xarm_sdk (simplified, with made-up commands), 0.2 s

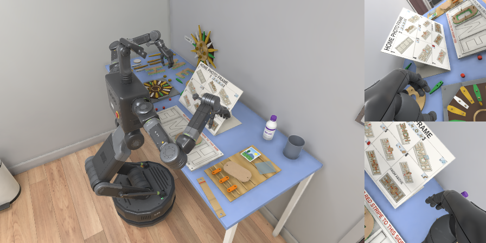R 353 -398 208, 0 0 -100, 94 34 -1, 96, tips 15 -12 123, 21 106 124, 4 106 125, -13 107 122, -28 104 102. L 403 291 207, 0 0 -100, -42 91 0, 38, tips 15 -20 124, 24 -73 125, 6 -73 126, -10 -40 66, -21 -40 59. Base. Camera -301 -1164 1068, 38 65 -66, 87 -50 0
right.set_servo_cartesian([353.5, -398.4, 207.6, -179.7, 0.1, 110.0])
right.set_gripper_position(850)
right.move_thumb(15.0, -12.1, 123.1)
right.move_index(21.1, 105.7, 124.2)
right.move_middle(4.0, 106.3, 125.3)
right.move_ring(-12.5, 106.7, 121.6)
right.move_little(-28.1, 104.4, 102.2)
left.set_servo_cartesian([403.1, 290.6, 207.4, 179.9, 0.0, -155.2])
left.set_gripper_position(337)
left.move_thumb(15.3, -20.3, 124.2)
left.move_index(24.0, -73.4, 125.4)
left.move_middle(6.3, -73.4, 125.6)
left.move_ring(-9.9, -40.5, 65.8)
left.move_little(-21.3, -39.6, 59.2)
base.move(0.0, 0.0, 0.0)

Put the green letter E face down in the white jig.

right.set_servo_cartesian([355.1, -397.1, 207.5, -179.6, 0.1, 110.0])
right.move_thumb(14.9, -12.0, 123.1)
right.move_ring(-12.6, 106.7, 121.6)
left.set_servo_cartesian([404.8, 292.0, 206.2, 179.8, -0.1, -155.2])
left.move_thumb(14.6, -20.6, 124.9)
left.move_index(24.0, -73.4, 125.3)
left.move_middle(6.3, -73.5, 125.5)
left.move_ring(-9.9, -40.5, 65.4)
left.move_little(-21.0, -39.6, 59.2)
base.move(31.6, 19.4, 0.9)
